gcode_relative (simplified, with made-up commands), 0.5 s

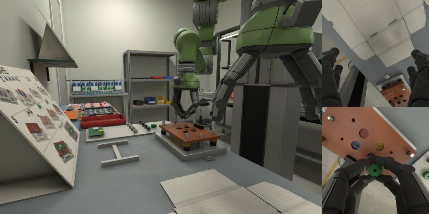R 337 43 100, 0 -1 -100, 65 -76 1, 0, tips 19 -6 145, 18 5 145, -18 5 145, -18 -6 145. L 404 398 174, 0 0 -100, 83 -56 0, 126, tips 18 74 147, 18 -74 147, -18 -74 147, -18 74 147. Base. Camera 661 585 228, -38 -91 -16, -92 39 -1

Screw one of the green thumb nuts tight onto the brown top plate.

T1 G91 G1 X13.1 Y97.3 Z0.4 A-0.4 B0.0 C26.3 S0.0
T2 G91 G1 X-0.2 Y0.3 Z0.0
